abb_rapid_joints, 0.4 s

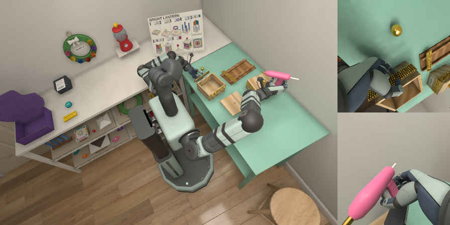R joints 135 15 39 106 34 43 71, 652 -82 240, 73 62 -29, 64 -76 0, 45, tips 12 9 104, 17 66 106, 3 66 105, -11 66 103. L joints 143 113 42 120 61 -19 52, 400 303 62, 55 -84 -1, -1 -2 100, 11, tips 14 -22 91, 15 -55 92, 6 -36 55, -8 -31 49. Torso joints 657. Base. Camera -3 -480 1173, 4 50 -86, 89 -42 -20
T_ROB_R: MoveAbsJ [135.4,14.8,38.6,105.9,33.7,43.4,71.3], vmax, fine, tool0;
T_ROB_R: g_MoveTo 44.6;
T_ROB_R: Set_thumb [12.4,8.6,104.4];
T_ROB_R: Set_index [17.4,65.7,105.6];
T_ROB_R: Set_middle [3.1,65.8,105.3];
T_ROB_R: Set_ring [-10.9,65.9,102.8];
T_ROB_L: MoveAbsJ [142.6,112.9,42.5,120.3,60.7,-19.4,51.8], vmax, fine, tool0;
T_ROB_L: g_MoveTo 11.0;
T_ROB_L: Set_thumb [14.5,-22.3,90.5];
T_ROB_L: Set_index [14.5,-55.3,91.6];
T_ROB_L: Set_middle [5.6,-36.5,55.0];
T_ROB_L: Set_ring [-8.0,-31.4,49.2];
Set_torso [656.6];
Set_base [0.0,0.0,0.0];

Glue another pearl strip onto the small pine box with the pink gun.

T_ROB_R: MoveAbsJ [135.5,14.8,38.6,106.0,33.8,43.4,71.4], vmax, fine, tool0;
T_ROB_R: g_MoveTo 29.0;
T_ROB_R: Set_thumb [13.5,19.1,103.6];
T_ROB_R: Set_index [17.5,60.9,105.3];
T_ROB_R: Set_middle [3.5,61.3,104.3];
T_ROB_R: Set_ring [-10.8,63.4,102.4];
T_ROB_L: MoveAbsJ [142.7,113.0,42.4,121.0,60.4,-18.8,52.7], vmax, fine, tool0;
T_ROB_L: g_MoveTo 0.0;
T_ROB_L: Set_thumb [14.3,-26.7,88.3];
T_ROB_L: Set_index [15.5,-49.0,89.1];
T_ROB_L: Set_middle [5.6,-36.5,55.4];
T_ROB_L: Set_ring [-8.1,-31.7,49.8];
Set_base [0.1,0.3,0.0];
